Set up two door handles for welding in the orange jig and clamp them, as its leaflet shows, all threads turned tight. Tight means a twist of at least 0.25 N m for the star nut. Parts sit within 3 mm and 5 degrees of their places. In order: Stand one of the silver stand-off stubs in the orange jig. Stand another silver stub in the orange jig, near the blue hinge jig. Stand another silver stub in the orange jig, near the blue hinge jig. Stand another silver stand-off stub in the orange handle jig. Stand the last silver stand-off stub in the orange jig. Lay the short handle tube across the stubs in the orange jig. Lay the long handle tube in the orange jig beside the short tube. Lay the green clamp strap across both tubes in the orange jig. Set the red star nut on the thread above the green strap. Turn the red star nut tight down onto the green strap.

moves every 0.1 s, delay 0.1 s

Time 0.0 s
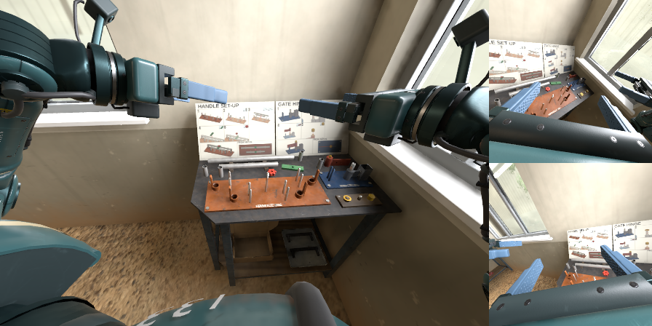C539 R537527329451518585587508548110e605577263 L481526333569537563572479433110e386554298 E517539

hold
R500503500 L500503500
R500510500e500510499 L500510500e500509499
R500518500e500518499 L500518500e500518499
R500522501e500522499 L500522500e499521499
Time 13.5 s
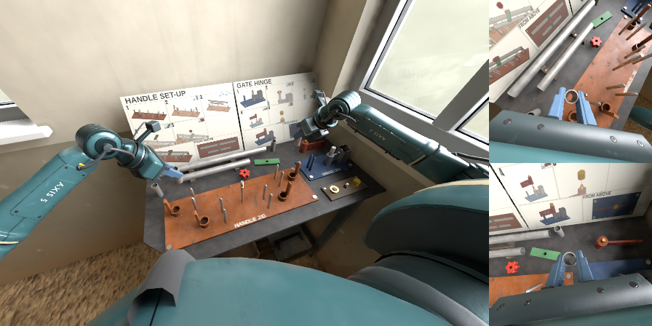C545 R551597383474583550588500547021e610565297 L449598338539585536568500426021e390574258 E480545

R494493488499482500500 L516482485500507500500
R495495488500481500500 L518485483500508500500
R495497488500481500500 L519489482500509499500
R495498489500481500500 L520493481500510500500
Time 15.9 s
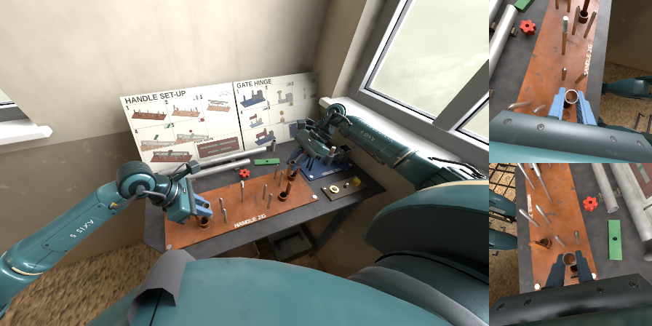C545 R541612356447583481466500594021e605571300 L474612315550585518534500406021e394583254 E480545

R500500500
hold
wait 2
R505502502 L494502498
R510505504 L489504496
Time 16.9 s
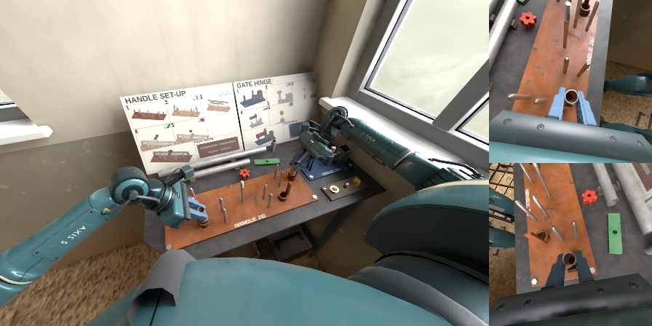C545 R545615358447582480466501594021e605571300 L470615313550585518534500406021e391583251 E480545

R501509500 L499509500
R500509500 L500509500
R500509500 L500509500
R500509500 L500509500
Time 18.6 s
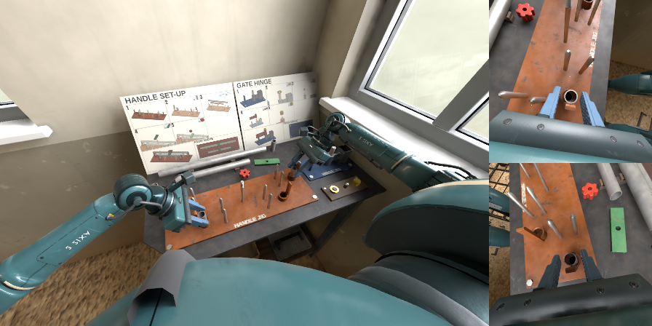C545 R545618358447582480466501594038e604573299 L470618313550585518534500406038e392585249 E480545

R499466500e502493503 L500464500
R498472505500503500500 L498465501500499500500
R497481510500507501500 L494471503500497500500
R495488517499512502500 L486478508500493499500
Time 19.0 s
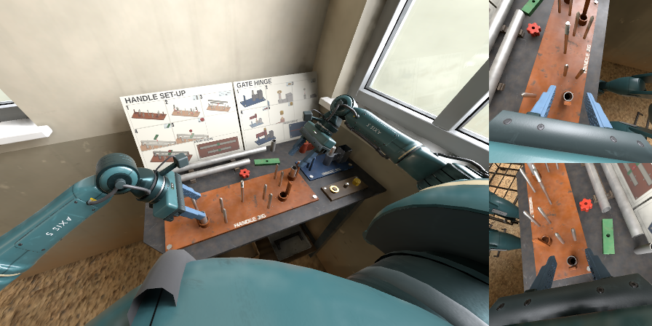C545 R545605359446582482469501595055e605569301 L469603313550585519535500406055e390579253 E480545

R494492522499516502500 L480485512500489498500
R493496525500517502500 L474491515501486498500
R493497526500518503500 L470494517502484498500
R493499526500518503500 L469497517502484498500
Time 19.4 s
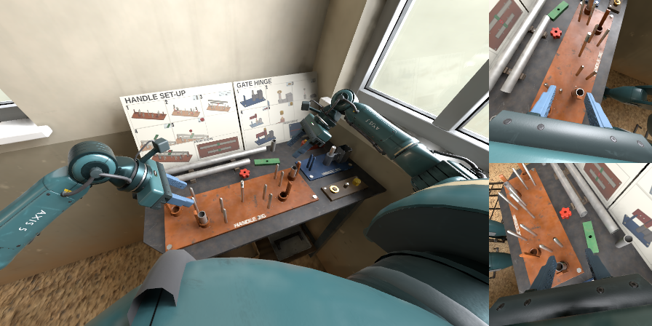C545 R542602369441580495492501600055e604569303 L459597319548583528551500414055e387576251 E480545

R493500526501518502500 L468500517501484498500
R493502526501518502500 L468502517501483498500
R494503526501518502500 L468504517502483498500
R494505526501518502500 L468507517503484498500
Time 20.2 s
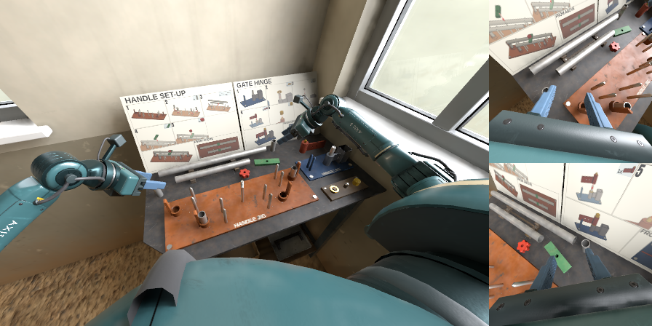C545 R536606392442577529545501589055e597573307 L431602334532578553586499449055e381576240 E480545

R496512522502516502500 L475519512502487499500
R497509516501512501500 L482514508502491500500
R498506509501507500500 L490509505501495500500
R500503505501503500500 L495504503
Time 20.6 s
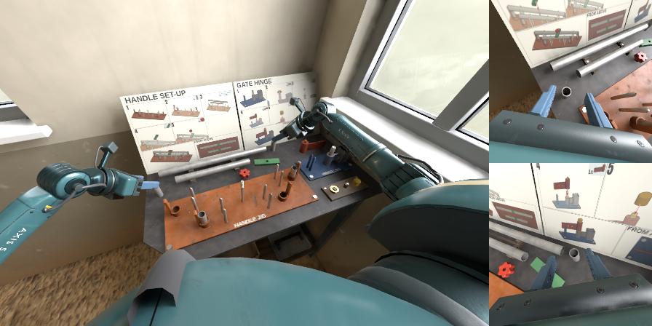C545 R535610400448575542563500578055e593576308 L422609339524577560593500464055e382579237 E480545

R500502502500501500500 L498502502500499500500
R500501501500501500500
L500501500
hold
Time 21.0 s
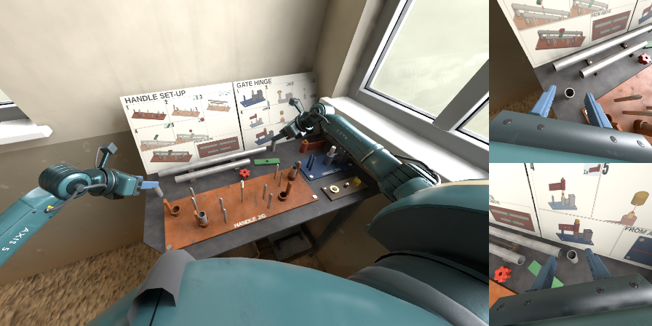C545 R535611401449574543565500576055e592576308 L421610340523577560594500465055e382579237 E480545

hold
hold
R496508503 L502508504
R492516507 L504516508
R492522507 L505522509
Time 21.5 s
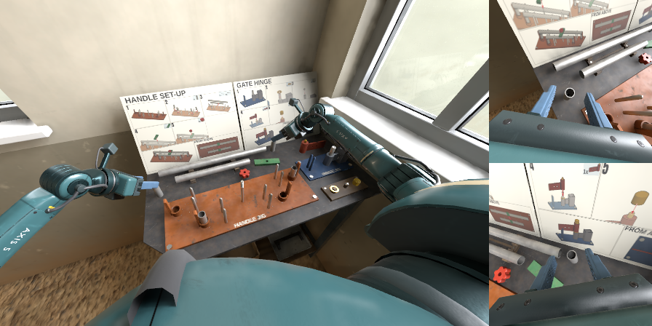C545 R534612402449574543565500576055e591577309 L421612340523577560594500465055e382580238 E480545

R494522505 L503522506
R497520502 L501519503
R499515501 L500516501
R500509501 L500510500
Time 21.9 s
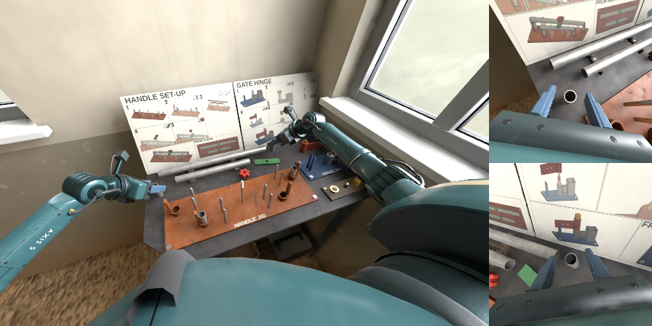C545 R531621404449574543565500576055e586580310 L423621343523577560594500465055e386583239 E480545

L500503500
R500500500
R500500500500500500460 L500499500500499500460
R500500500500500500460 L500500500500499500460
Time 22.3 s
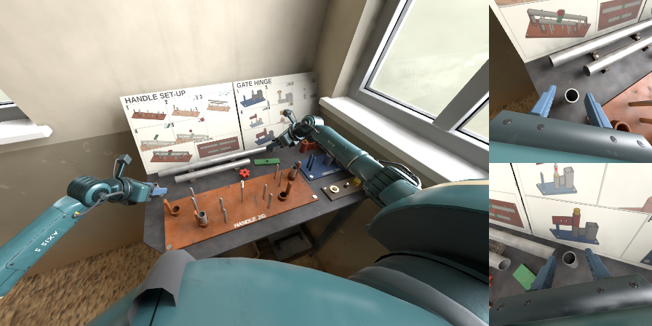C545 R531624404449574543565500576055e586580310 L423623343523577560594500465055e386584239 E480545

R500500500500500500460 L500500500500500500460
R500500500500500500460 L500500500500500500460
R500500500500500500466 L500500500500500500465
hold
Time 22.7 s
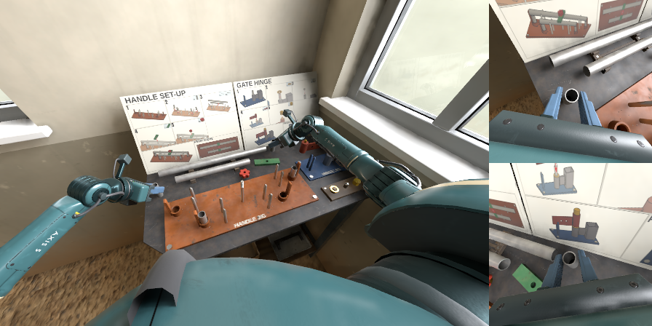C545 R531624404449574543565500576025e586580310 L423623343522577560594500466026e386584239 E480545

hold
hold
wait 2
R500489497500499500500 L501491500500501500500
R499477493500497500500e507496498 L502482499500502500500
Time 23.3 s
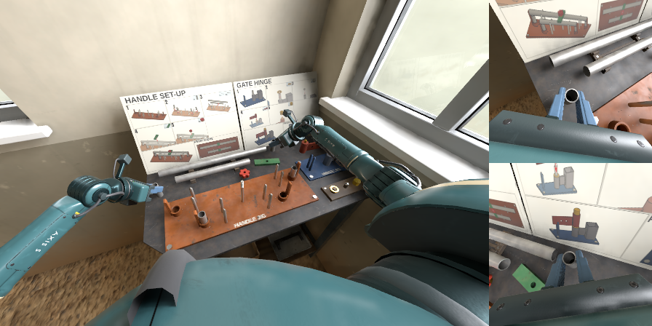C545 R531624404449574543565500576021e586580310 L423623343522577560594500465021e386584239 E480545

R499466485500494500500 L505471496500505500500
R498461475500490500500 L510464493500509500500
R497457469500487500500 L513461492500511500500
R497457466499485500500 L514463491500513500500
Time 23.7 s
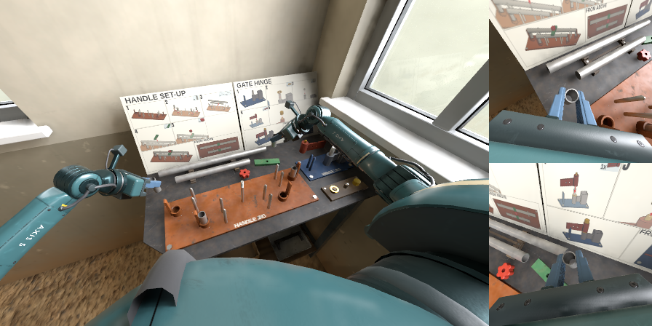C545 R531610397446574539558499582021e592577308 L425612341527577558591500458021e384580240 E480545

R497461462499483500500 L515468490500514500500
R496468458499481500500 L516475489500515500500
R496478456500481500500 L517483489500516500500
R497485455500481500500 L517488489500516500500
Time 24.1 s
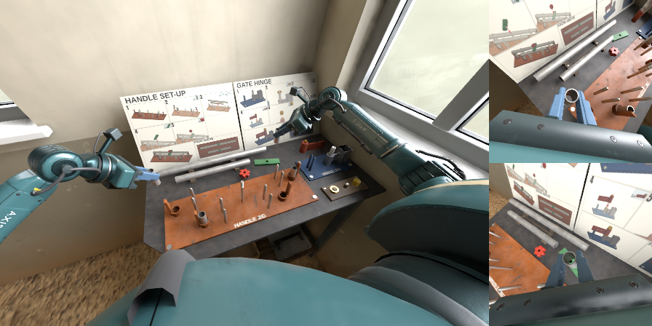C545 R529592379437575522533499594021e602570304 L433597336540577551579500438021e381574243 E480545

R497492455499481500500 L517492489500516500500
R497496455499480500500 L517495489500516500500
R498499455499480500500e511498488 L517499488500515500500
R498501455499481500500 L517502488500515500500
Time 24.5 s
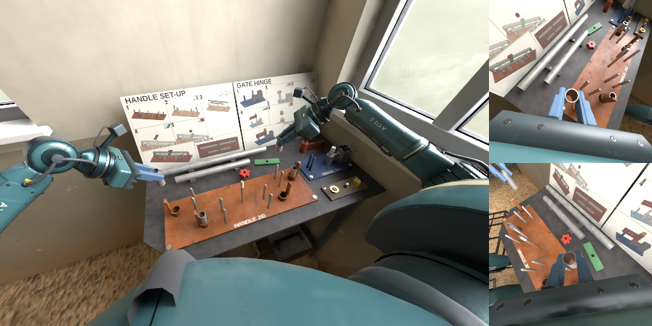C545 R528589360434575504505499600021e608568298 L440594331551577540561500421021e382574245 E480545

R498505455499481500500 L516507488500515500500
R499509457499481500500 L515513489500515500500
R499519462500483501500 L513519491499513500500
R499529468500486500500 L511525492499510500500
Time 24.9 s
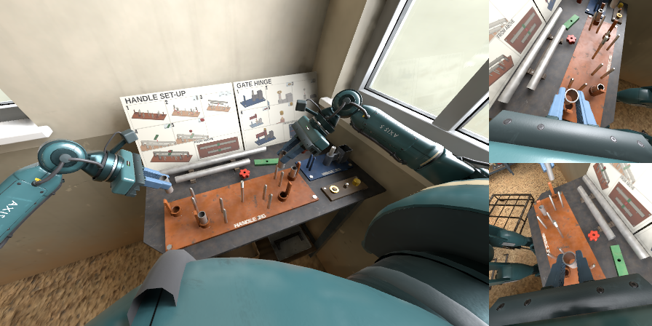C545 R528591343435575487481500598021e611567295 L446597327558576529545500411021e383575246 E480545

R499538479499491500500 L507528495500507500500
R500541489499495500500 L504527497501504500500
R500533496500498500500 L501520499
R500521499 L501512500
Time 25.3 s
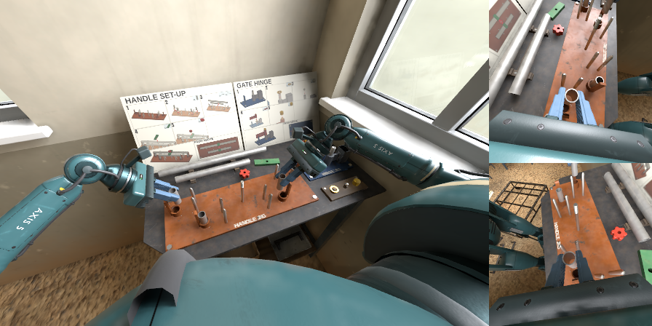C545 R527608333437574477466501594021e612571289 L450610324561576522534500406021e386580245 E480545

R501511500 L500506500
R501505500 L500503500
hold
hold
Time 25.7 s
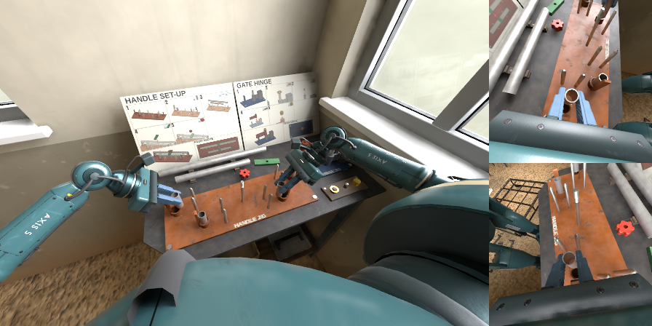C545 R527612333437574477466500594021e612572289 L450612324560577522534500406021e386580244 E480545

hold
R505501503 L494502498499500500500
R511503505 L489505497
R511505504 L489507497
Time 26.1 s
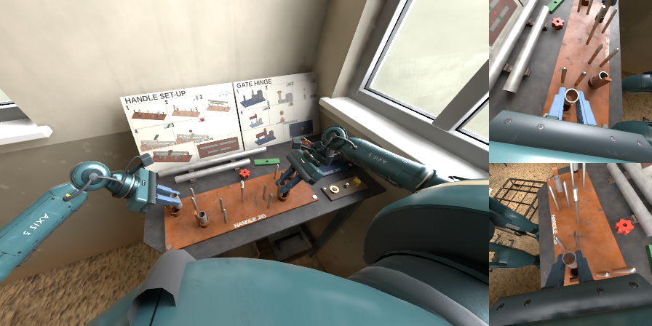C545 R529613333437574477466500594021e612572289 L448613324560577521534500406021e385580244 E480545

R508507503 L492508498
R505509502 L496508499
R502509501499500501500 L499508500
R500509500 L500509500
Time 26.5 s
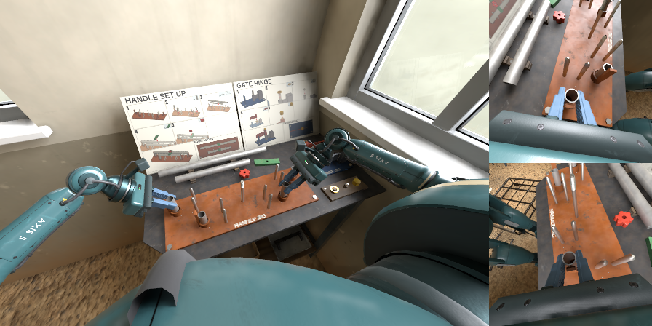C545 R532616335437574477466500594021e613571288 L445616323560577521534500406021e385581242 E480545

R500509500500500500500 L500510500
R500510500 L500510500
R500509500 L500509500
R500506500
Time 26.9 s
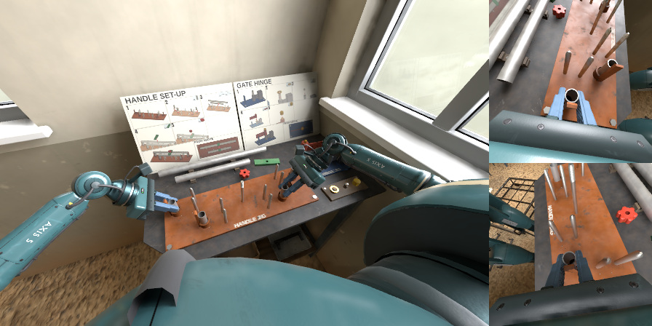C545 R532620334437574477466500594021e612573287 L445620323561577521534499406021e386582241 E480545

hold
hold
R500502500500500499517 L499502500499500500517
hold
R500502500500500500500
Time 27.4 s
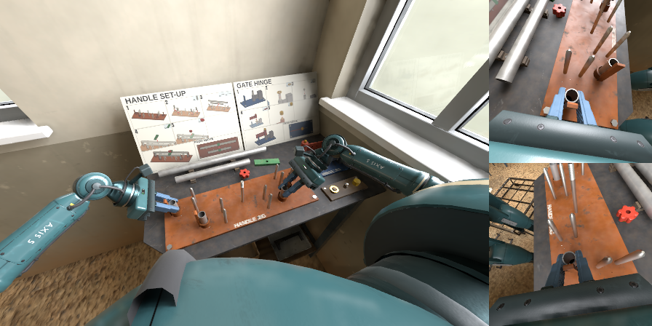C545 R532621335437574477466500594022e612574288 L445621323561577521534499406025e386582241 E480545

R500500500
hold
hold
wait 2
R500490500 L500489500
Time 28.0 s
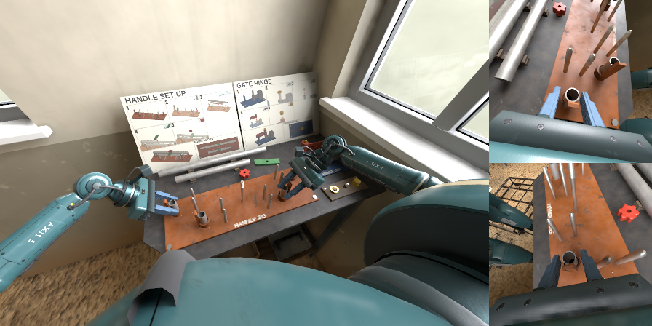C545 R532621334437574477466500594038e612574287 L445621323561577521534499406038e386582241 E480545

R500479500 L501477501501500500505
R500470500 L502468504
R500467501 L505464509501500500500
R499469506500503500500 L510467517502501500500
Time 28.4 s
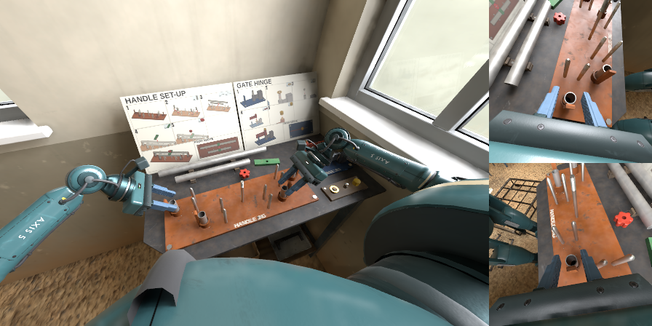C545 R532613335437574477466500594038e613571288 L445613324561577522534500406043e384580243 E480545

R498474514500507500500 L514475524503501501500
R497478525500511500500 L518483534505500501500
R497481535500515499500 L522490542506500502500
R496485539500516499500 L524496546506500502500
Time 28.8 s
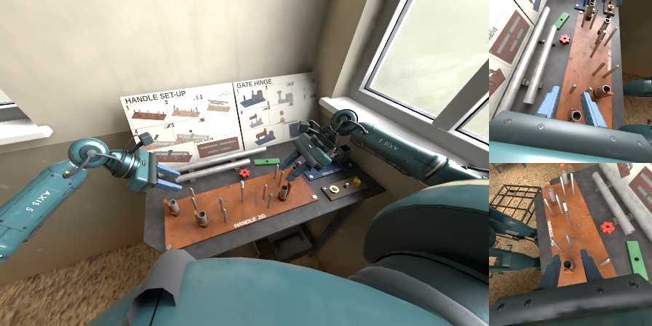C545 R531601341435574484476500597038e613567291 L451601335560576525533505406043e389576254 E480545

R496486540501517499500 L525500547507499502500
R497487540501518499500 L524509545507499503500
R497487539500518499500 L522517543507500503500
R497489537500516499500 L518525535505500502500
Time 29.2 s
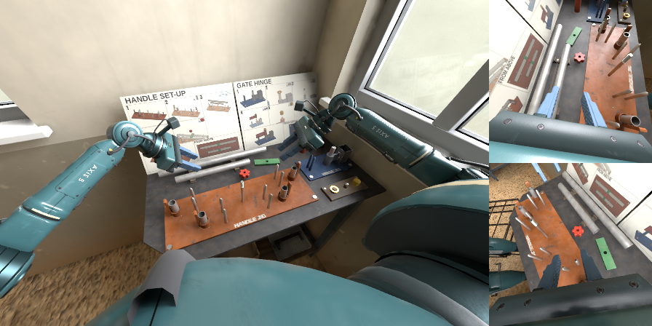C545 R530595358435576500501500600038e608569298 L462602354557576532533514407043e401574269 E480545

R497489535501515499500 L514529527504499502500
R498492526501512499500 L508525517503499501500
R499494518500508500500 L504516509
R500497509500504500500 L501509503
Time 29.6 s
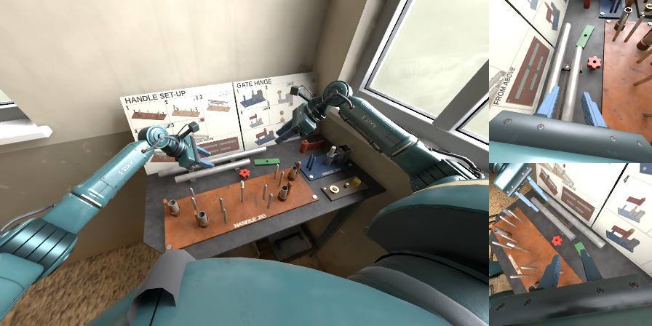C545 R529591372438577514522500597038e602569304 L469612366555575536532520408043e413575275 E480545

L500505501
hold
R500500500
hold
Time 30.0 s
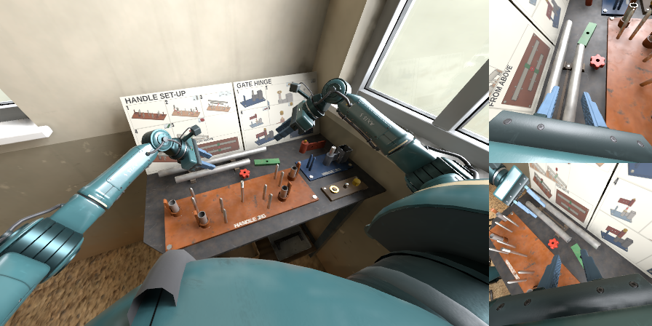C545 R529590375438577516526500597038e601569305 L469615367555575537533521408043e414576276 E480545

hold
L501510499
L501519498
L501524499
L500524500
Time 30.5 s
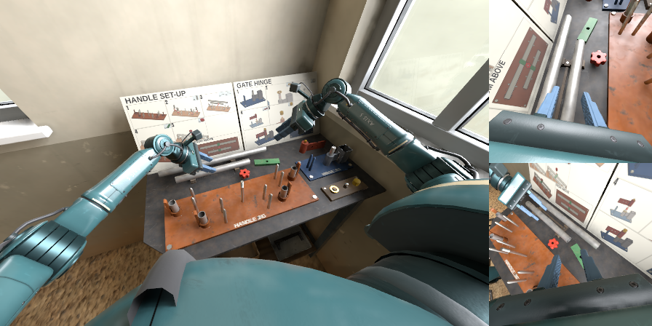C545 R529590375438577516526500597038e601569305 L469620367555575537533521408043e415577275 E480545

L499521502501500500500
L499516502
L500509502
hold
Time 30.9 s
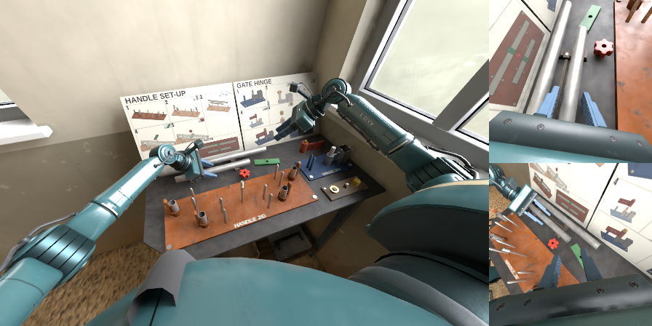C545 R529590375438577516526500597038e601569305 L469629367555575537533522408043e418580275 E480545

hold
L500499500500500500460
L499500500500500500460
L500500500500500500460
L500500500500500500467
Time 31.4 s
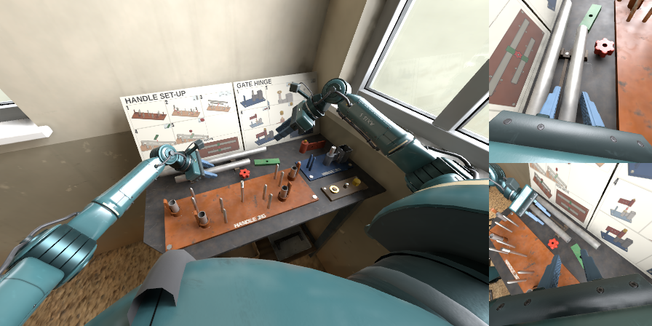C545 R529590375438577516526500597038e601569305 L469629367555575537533522408033e418580275 E480545

hold
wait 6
L501499499
hold
hold
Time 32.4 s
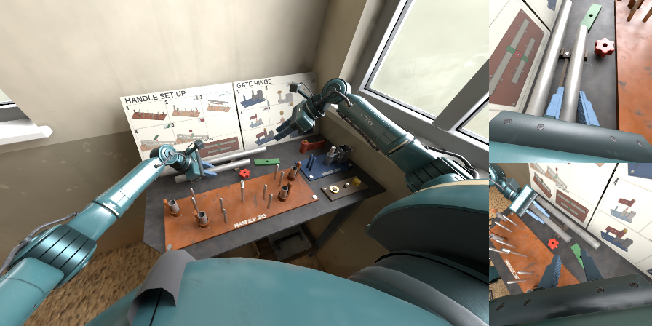C545 R529590375438577516526500597038e601569305 L469629367555575537533522408027e418580275 E480545

hold
L501488499
L503476496499500500500e493497499
L507463490
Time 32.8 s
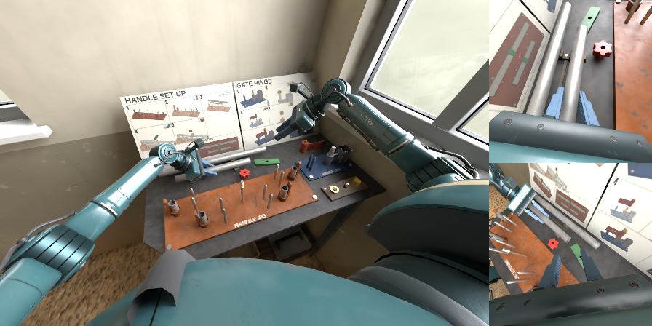C545 R529590375438577516526500597038e601569305 L470624366555575537533521408027e416579274 E480545

L512456483498500499500
L515453479498500499500
L517455476498500498500
L521460471497501498500
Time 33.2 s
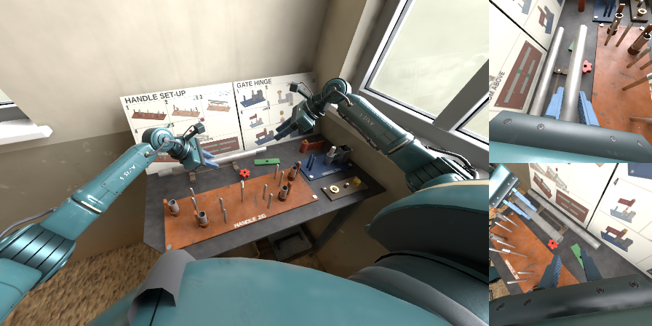C545 R529590375438577516526500597038e601569305 L475607359555575536533519408027e411577274 E480545

L526467465496501498500
L530477460495500498500
L531488457495500498500
L532498456495501498500e504512494
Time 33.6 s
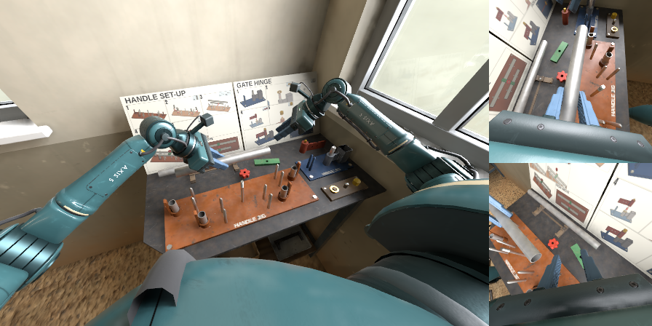C545 R529590375438577516526500597038e601569305 L486595344557576531534513407027e407575273 E480545

L532505457495501498500
L527513464495500498500
L520520472496500498500
L512520485
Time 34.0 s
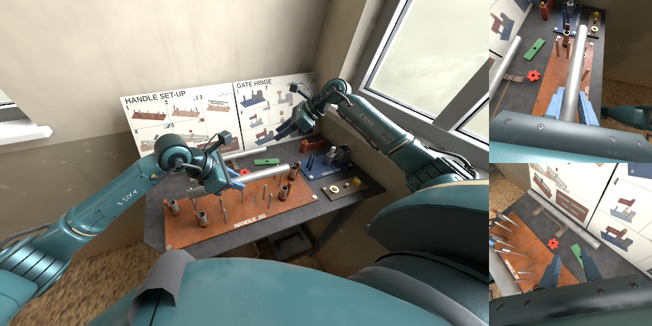C545 R529590375438577516526500597038e601569305 L498599327559577526534506406027e409581270 E480545

L505516494
L501509498
L499504500
L500501500
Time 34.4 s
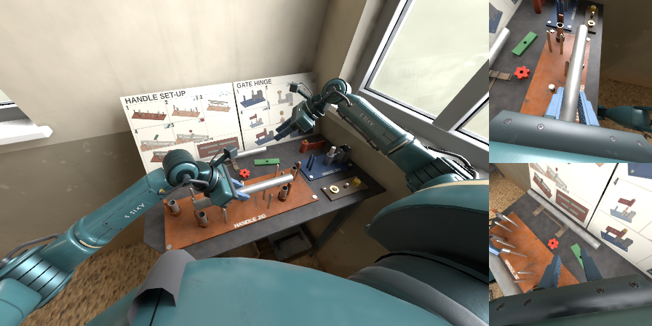C545 R529590375438577516526500597038e601569305 L500605324559577525534504406027e410585267 E480545

hold
hold
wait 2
L499504500
L499509500500500499500
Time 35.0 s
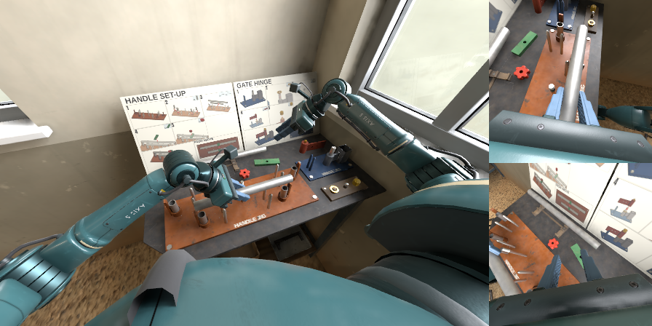C545 R529590375438577516526500597038e601569305 L501605324559577525534504406027e410585267 E480545

L499511500
L499510500
L500509500
L500509500
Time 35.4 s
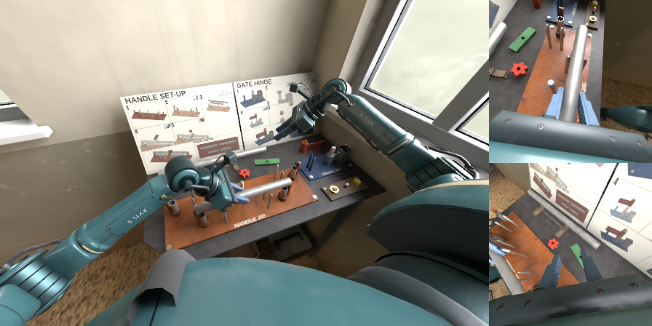C545 R529590375438577516526500597038e601569305 L500610324560576525534504406027e410586265 E480545

L500509500
L500508500
L500504500
hold
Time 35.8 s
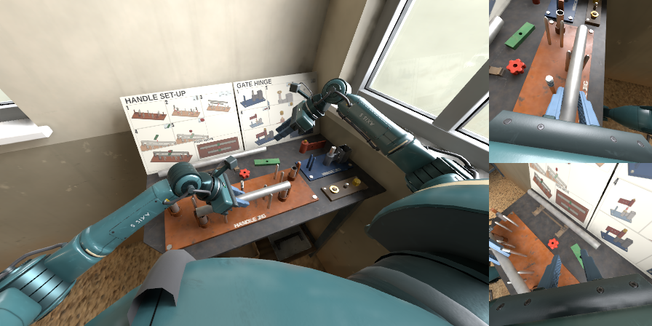C545 R529590375438577516526500597038e601569305 L500614324560576525534504406027e410588264 E480545

hold
L500500500500500500510
L500500500500500500506
hold
hold
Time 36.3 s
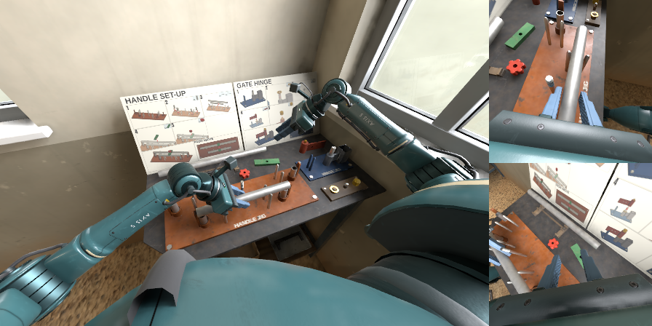C545 R529590375438577516526500597038e601569305 L500614324560576525534504406033e410588264 E480545

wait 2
R490504501501498500505 L494491497
R479509502502494499500 L487481494
R467514503503490499500 L477474489500499500500
R459518504504488499500 L469471485499498500500
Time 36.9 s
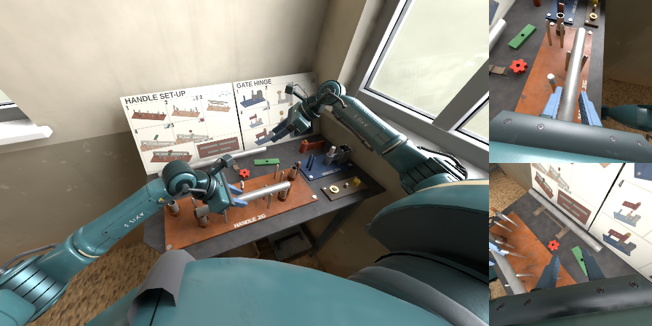C545 R524592375438577515522499598043e598570307 L498610323560576525534504406033e408587264 E480545

R454520504504487498500 L464469482499497500500
R454520505504486498500 L462470480499497500500
R453520505504486499500 L460471480499497500500
R454520505504486499500 L460471480499497500500
